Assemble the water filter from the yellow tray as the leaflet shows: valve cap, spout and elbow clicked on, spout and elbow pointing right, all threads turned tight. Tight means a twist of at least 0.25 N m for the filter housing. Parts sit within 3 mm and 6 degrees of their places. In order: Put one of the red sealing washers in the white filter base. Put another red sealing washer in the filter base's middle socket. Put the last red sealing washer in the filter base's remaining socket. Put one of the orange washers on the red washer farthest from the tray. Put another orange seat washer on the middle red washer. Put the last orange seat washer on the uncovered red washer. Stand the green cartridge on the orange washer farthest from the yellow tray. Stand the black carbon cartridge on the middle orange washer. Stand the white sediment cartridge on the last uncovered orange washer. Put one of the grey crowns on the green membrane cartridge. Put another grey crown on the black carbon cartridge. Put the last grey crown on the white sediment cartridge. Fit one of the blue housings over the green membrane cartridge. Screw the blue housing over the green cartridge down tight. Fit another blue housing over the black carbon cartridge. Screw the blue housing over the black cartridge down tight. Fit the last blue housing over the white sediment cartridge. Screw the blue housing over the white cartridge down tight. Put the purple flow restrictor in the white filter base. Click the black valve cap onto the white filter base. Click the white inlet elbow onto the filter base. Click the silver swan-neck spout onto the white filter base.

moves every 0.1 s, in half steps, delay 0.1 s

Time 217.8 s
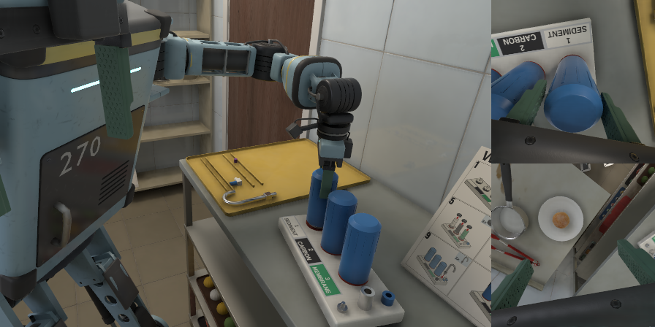C526 R475527306499600501529500596110e402474278 L551600426500600500504500600067e519541496

L500502502500394500500
L500500500500392500500
L500500500500392500500e500498500
L500500500500394500500
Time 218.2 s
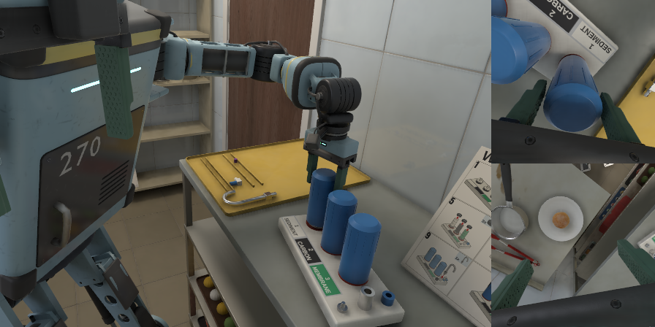C526 R475527306499600501529500596110e402474278 L551600426500600500430500572067e518543496

L500500500500394498500
L500502500500394500500
L500500500500392500500
L500500500500394498500
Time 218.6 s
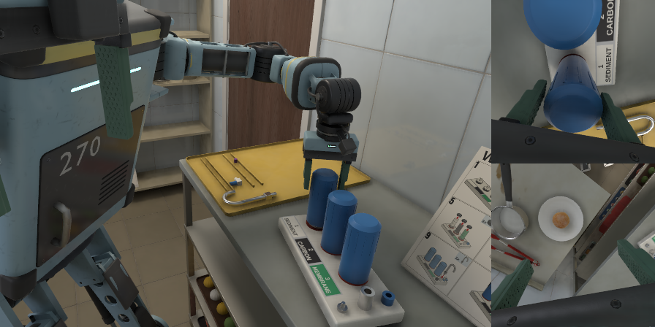C526 R475527306499600501529500596110e402474278 L551601426500600500400500498067e518543496

L498500500500396498500e500498502
L498500500498394500500
L500500500498392500500
L500500500500394500500
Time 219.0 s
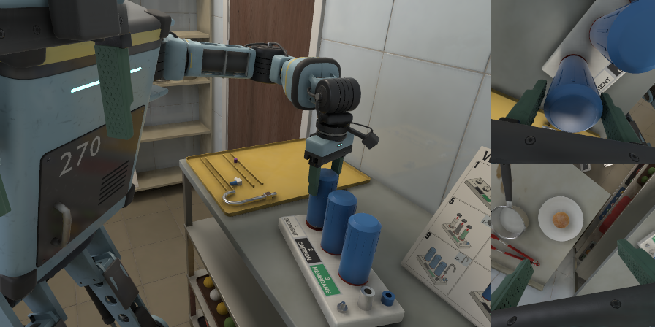C526 R475528306499600501529500596110e402474278 L551600426500600500432500426067e518544496

L500500500500392500500
L500500500500392500500e500500498
L500500500500394500500
L500500498500394500500
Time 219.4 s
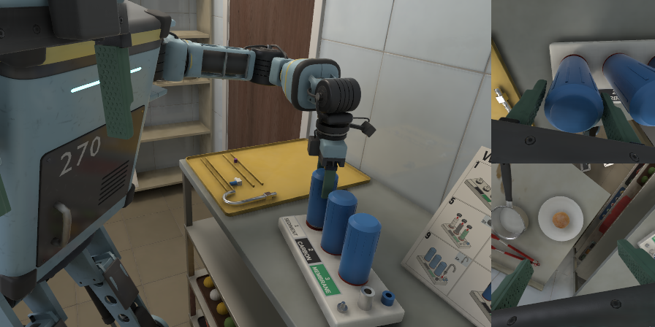C526 R475527306499600501529500596110e402474278 L551601426500600500508500400067e518545496

L500502500500394500500
L500500500500394498500
L500500500500394500500e500500500
L500500500500394500500
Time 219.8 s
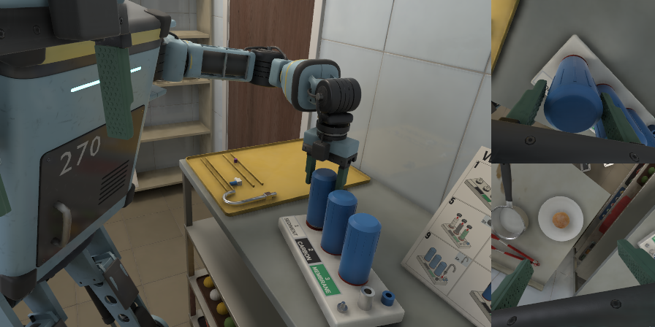C526 R475528306499600501529500596110e402474278 L551601426500600500577500437067e518546496

L502498500500400500500
L500500500500438500500
L500500500500480500500
hold
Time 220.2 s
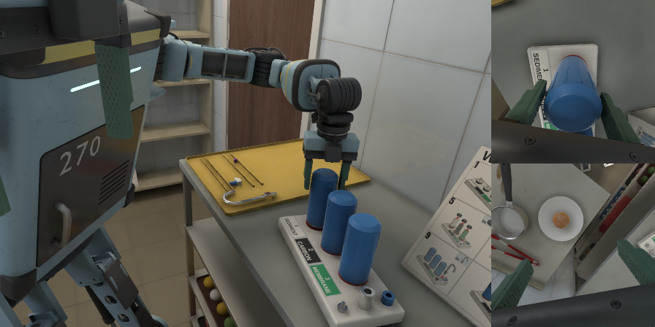C526 R475527306499600501529500596110e402474278 L551600426500600500600500498067e518547496

L500500500500500500480
hold
hold
hold
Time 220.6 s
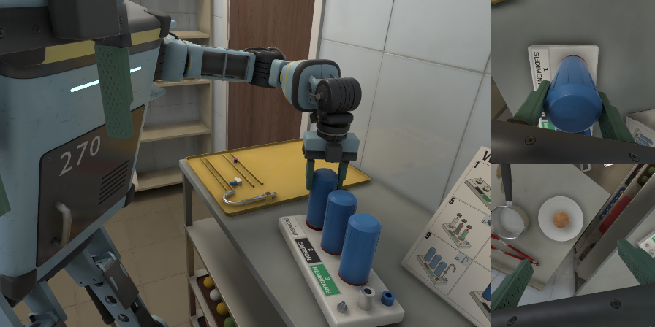C526 R475527306499600501529500596110e402474278 L551600426500600500600500500057e518547496

L500500500500508500500
L500500500500544500500
L500502500500584500500
L500502500500602500500
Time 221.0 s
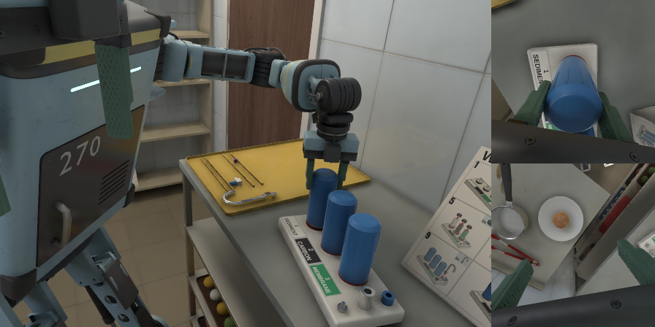C526 R475527306499600501529500596110e402474278 L551600426500600500599500486057e518547496

L500502500500604500500e502490500
L500502500500604500500
L500502500500606500500
L500502500502606500500
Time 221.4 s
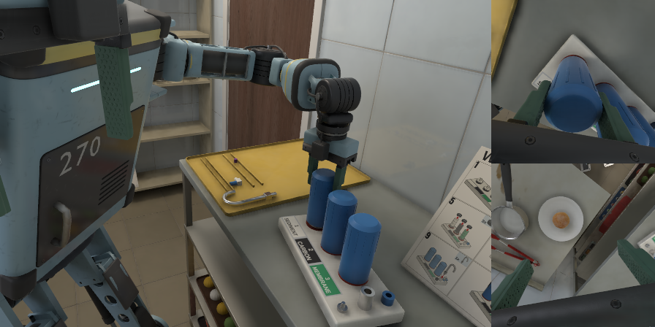C526 R475528306499600501529500596110e402474278 L551600426500600500560500420057e518545496

L500502500502604500500
L500502502502604500500
L500502502502606500500e502490500
L500502502502604500500
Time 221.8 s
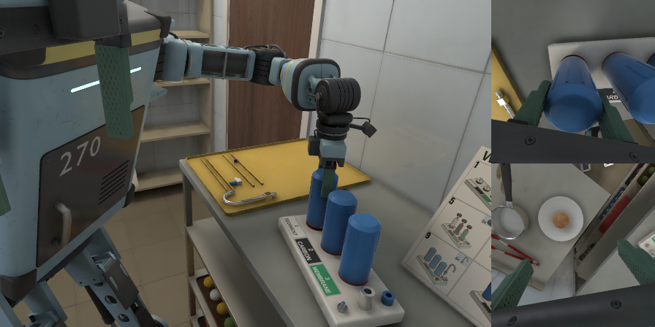C526 R475527306499600501529500596110e402474278 L551601426500600499484499401057e518545496

L500502502502604500500
L500502502502604500500
L500502502502604500500
L500502502502606498500
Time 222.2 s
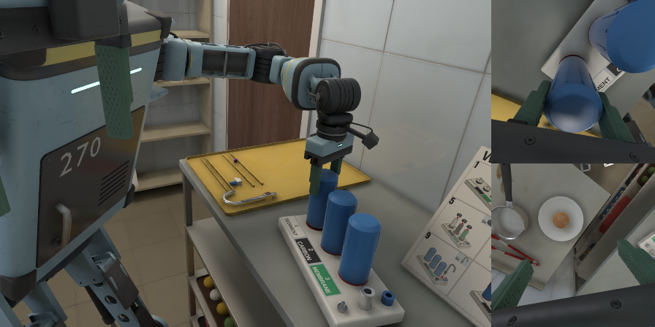C526 R475527306499600501529500596110e402474278 L551601426500600499418499442057e518544496

L502502502502606498500e500490498
L502502502502604498500
L502502502502604498500
L502502502502604498500
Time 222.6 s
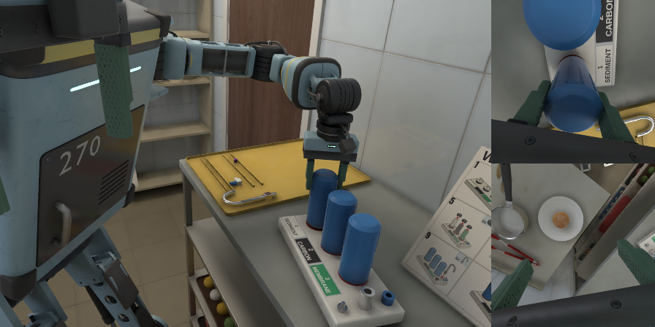C526 R475527306499600501529499596110e402474278 L551601426499600499402500519057e518543496

L502502500502604498500
L502502500500606498500
L502502500500606498500
L502502500500604498500e502492500
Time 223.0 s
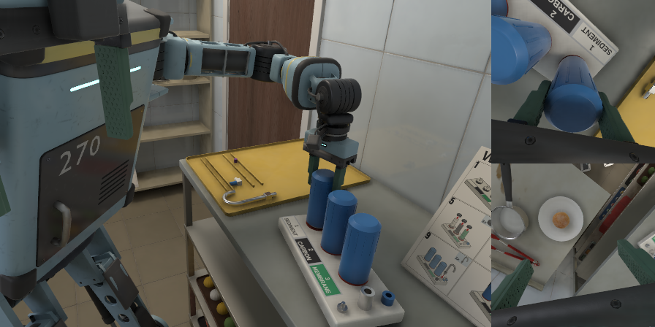C526 R475528306499600501529500596110e402474278 L551601426499600499445500583057e518542496

L502502500500604500500
L502500500500604500500
L502500500500604500500
L502502500500604500500
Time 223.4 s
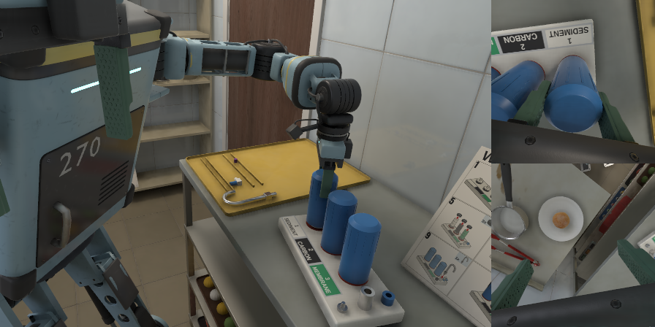C526 R475527306499600501529500596110e402474278 L551601426499600500521501598057e519541496

L500500500500598500500
L502500500500560500500e500492498
L502500500500522500500
hold
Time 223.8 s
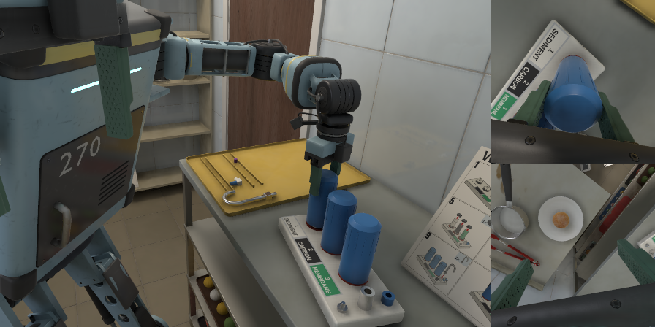C526 R475527306499600501529499596110e402474278 L551601426500600500576501565057e519541496

hold
L500500500500498500510
hold
hold
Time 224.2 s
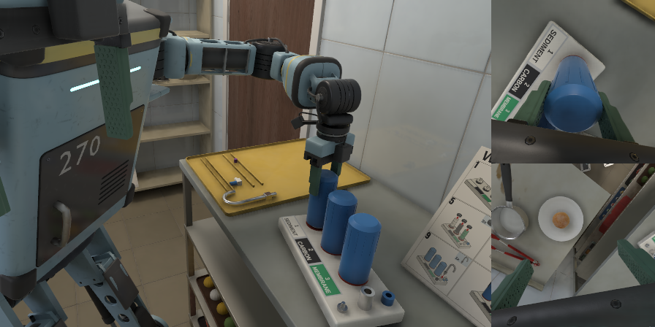C526 R475528306499600501529500596110e402474278 L551601426500600500577501563058e519541496

hold
L500500500500494500500
L500500500500456500500
L500502500500416500500
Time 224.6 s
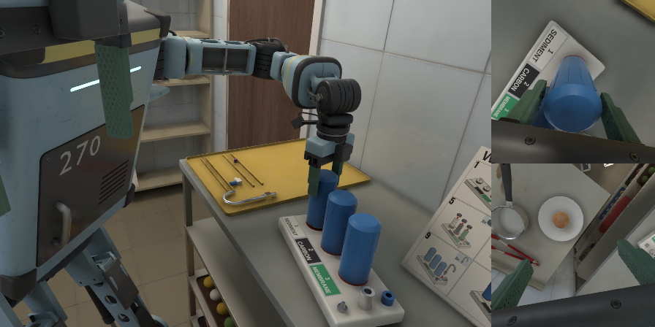C526 R475527306499600501529500596110e402474278 L551601426500600500576501565067e519541496

L500502500500398500500
L502500500500396500500
L502498500500396498500
L500500500500396498500e500498500
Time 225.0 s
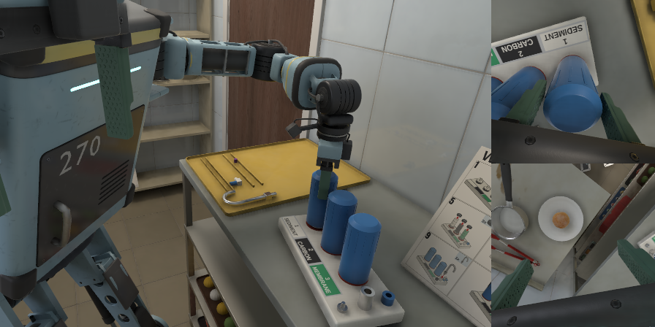C526 R475527306499600501529500596110e402474278 L551601426499600500515500599067e518542496

L498500500500396500500
L500500500498396500500
L500502500498396500500
L500500502500396500500
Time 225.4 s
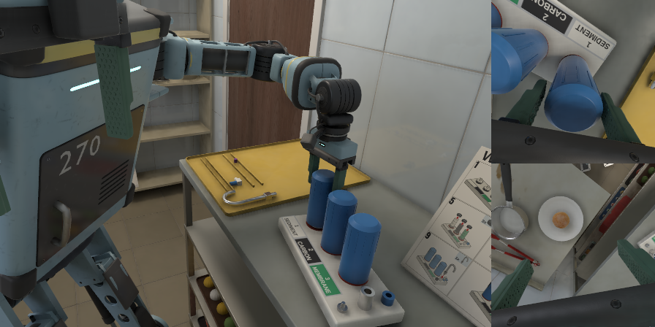C526 R475527306499600501529500596110e402474278 L551601426500600500440500580067e518542496

L500500500500396500500e502498500
L500500498500396500500
L500500500500394500500
L500498500500396498500
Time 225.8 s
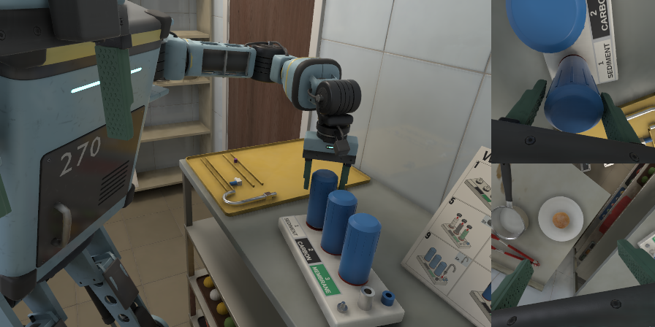C526 R475528306499600501529500596110e402474278 L551601426500600500401500513067e519543496

L498500502500396498500
L498500500498396500500
L500502500500396500500e498500500
L500500500500396500500
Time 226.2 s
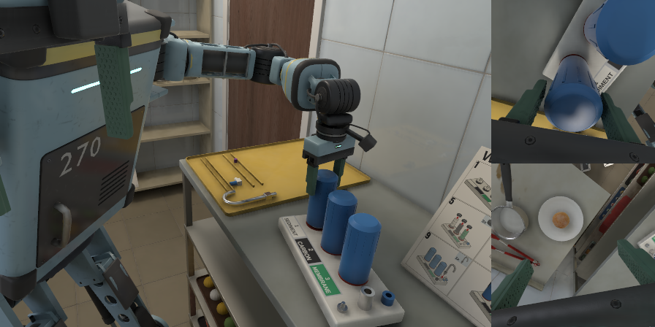C526 R475527306499600501529500596110e402474278 L551601426500600500422500438067e518544496

L500498498500396500500
L500502500500394500500
L500500500500394498500
L500500500500396500500e500500502
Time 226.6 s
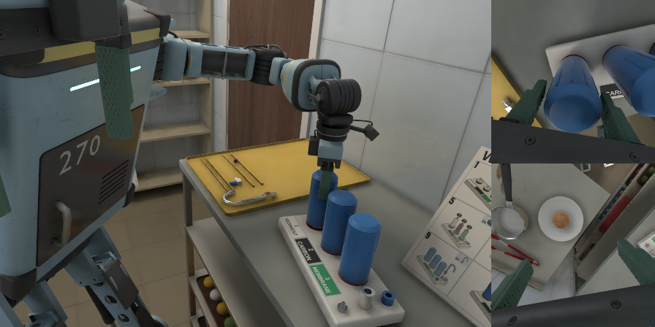C526 R475528306499600501529500596110e402474278 L551601426500600500490500400067e518545496

L500500500500396500500
L500500500500394498500
L500500498500394500500
L500500500498396500500
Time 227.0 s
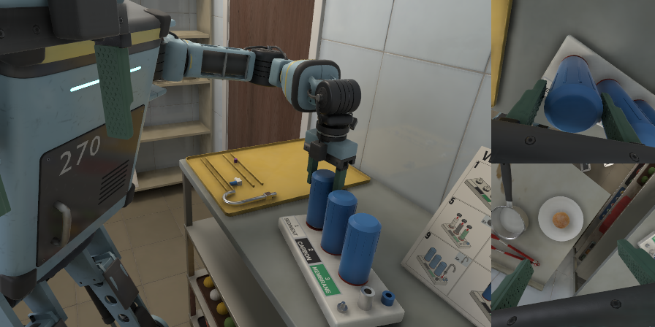C526 R475527306499600501529500596110e402474278 L551601426500600500564500423067e518546496

L500500500500396500500e500500502
L500500500500404500500
L500500500500440500500
L500500500500478500500
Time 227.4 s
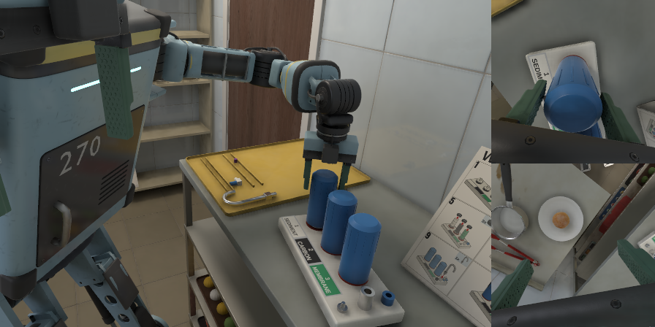C526 R475528306499600501529500596110e402474278 L551601426500600500600500490067e518547496

hold
L500500500500500500480
hold
hold
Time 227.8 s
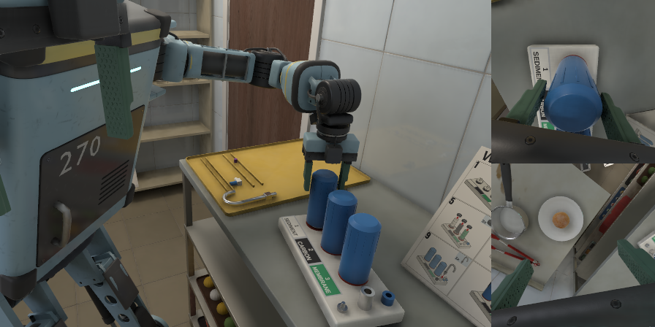C526 R475527306499600501529500596110e402474278 L551601426500600500600500500067e518547496

hold
L500502500500508500500
L500502500500546500500
L500502500500584500500
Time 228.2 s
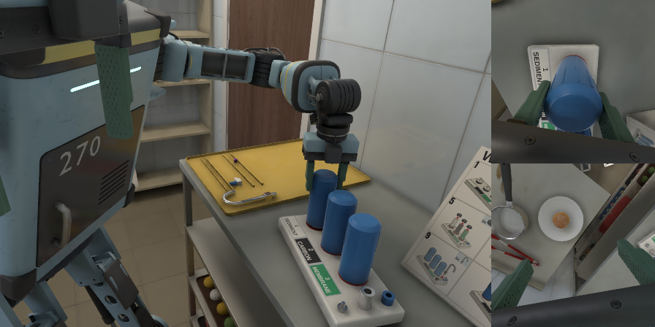C526 R475527306499600501529500596110e402474278 L551601426500600500600500498058e518547496

L500502500500600500500
L500502500500606500500
L500502500502604500500e502490500
L500502500502604500500
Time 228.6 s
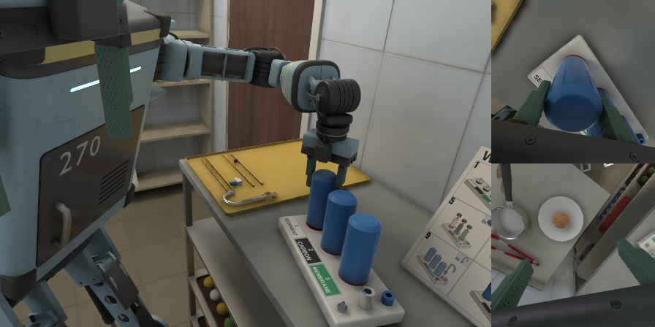C526 R475527306499600501529500596110e402474278 L551601426500600499574500433058e518547496

L500502500502604500500
L500502502502606500500
L500502502502604500500
L500502502502604500500
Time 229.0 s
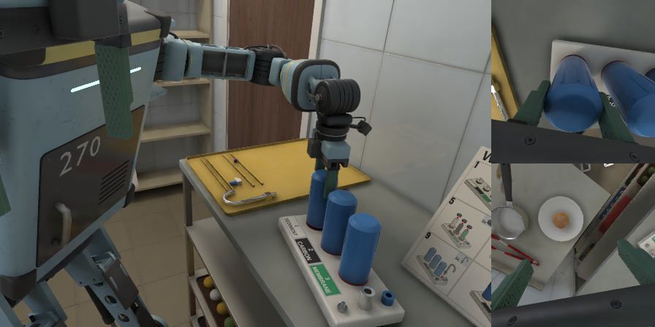C526 R475527306499600501529500596110e402474278 L551601426500600499504499400058e518545496

L500502500502606500500e502490498
L502502500502606500500
L502502500502604500500
L502502502502604498500
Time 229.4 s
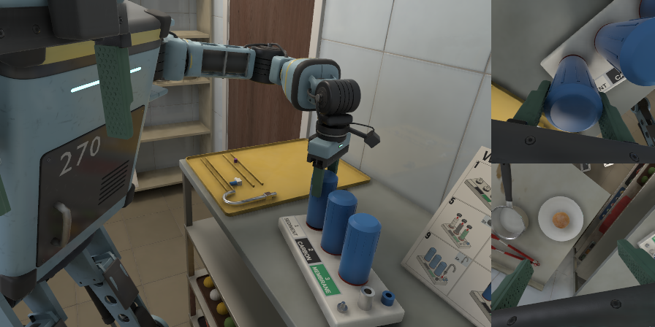C526 R475527306499600501529500596110e402474278 L551601426500600499431499428058e518544496

L502502500502604498500
L502502500502604498500
L502502500502604498500e502490498
L502502500502604498500
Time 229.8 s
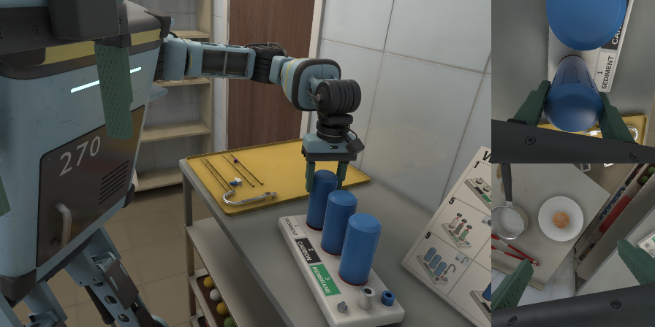C526 R475527306499600501529500596110e402474278 L551601426499600499400499499058e518544496

L502502500502604498500
L502502500500604498500
L502502500500606498500
L502502500500606498500
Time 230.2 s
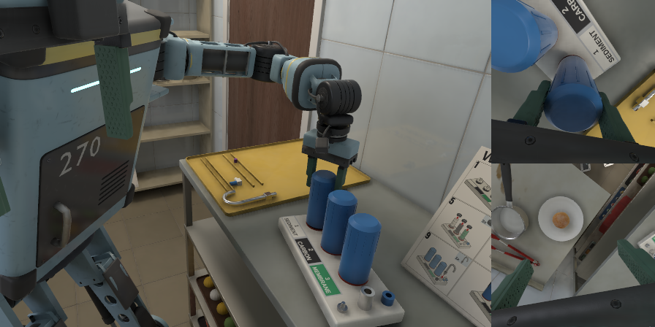C526 R475527306499600501529500596110e402474278 L551601426499600499429500570058e519543496

L502502500500604498500
L502502500500604498500e500490500
L500502500500606498500
L500502500500606498500
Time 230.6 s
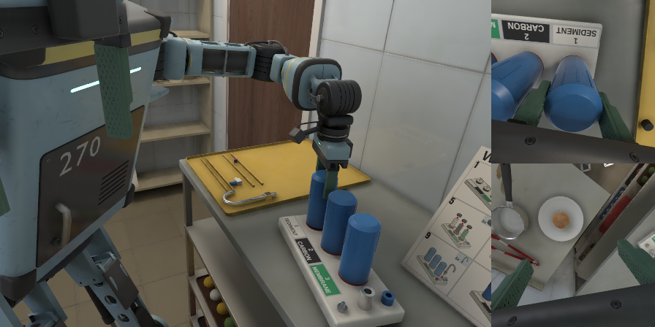C526 R475527306499600501529499596110e402474278 L551602426499600500501500600058e519542496

L500502500500604500500
L500502500500598500500
L500502500500562500500
hold
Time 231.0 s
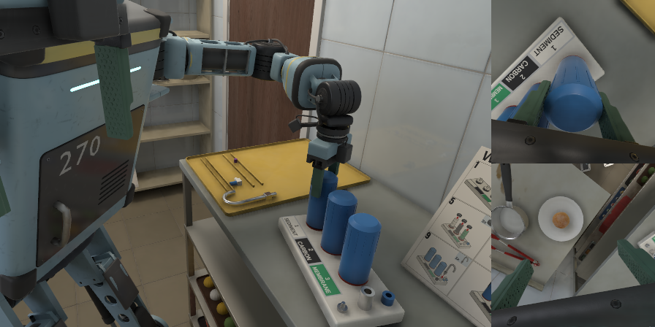C526 R475528306499600501529500596110e402474278 L551602426500600500571500570058e519541496

hold
L500500500500500500500
L500500500500500500510
L500500500500500500509
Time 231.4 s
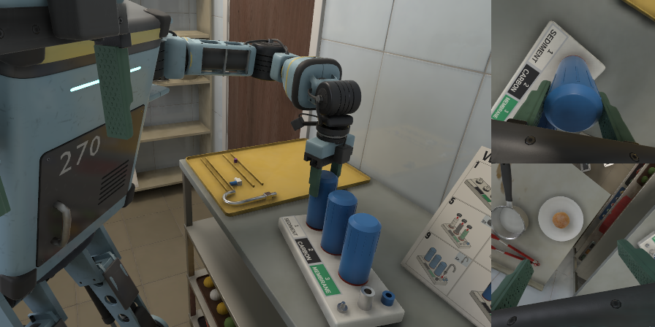C526 R475527306499600501529500596110e402474278 L551602426500600500577500563058e519541496

hold
L500500500
L500500500500492500500
L502500500500456500500
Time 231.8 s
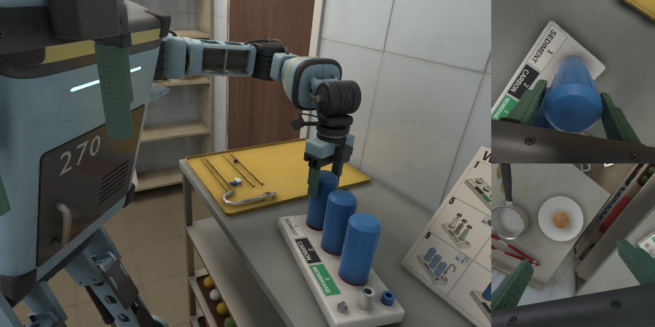C526 R475527306499600501529500596110e402474278 L551602426500600500577500563067e519541496

L502500500500416500500
L500500500500400498500e500498500
L500500500500398498500
L500500500498396500500
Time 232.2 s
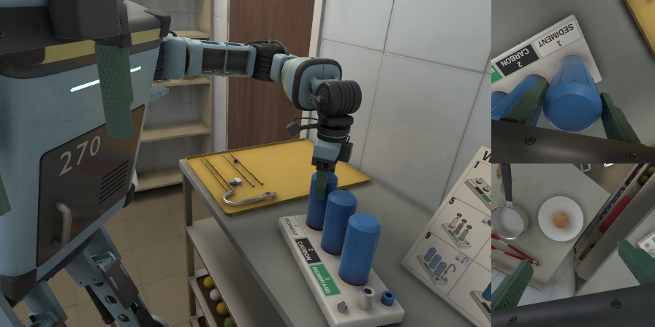C526 R475527306499600501529500596110e402474278 L551602426500600500535500594067e519542496

L500502500498396500500
L500500502500396500500
L500500500500396500500e500498500
L500500500500396500500
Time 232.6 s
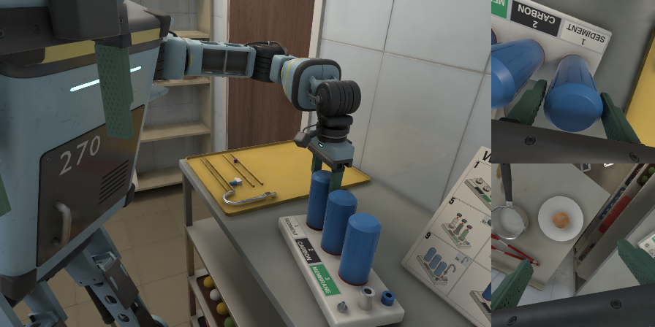C526 R475527306499600501529500596110e402474278 L551602426500600500458500591067e518543496

L500500500500396500500
L498502500500396500500
L500500500500398498500
L500500500500396498500e500500502
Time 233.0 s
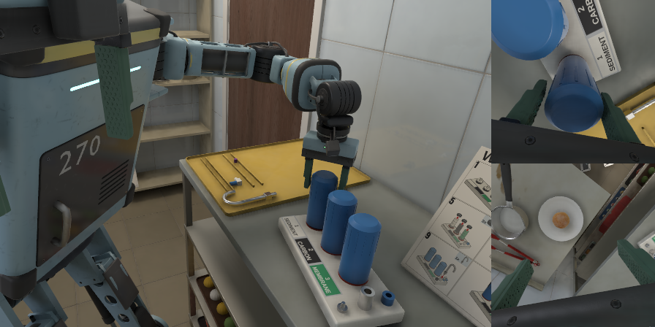C526 R475528306499600501529500596110e402474278 L551602426500600500406500533067e518543496

L498500500498396500500
L498500500498396500500
L500500500500396500500
L500500500500396500500
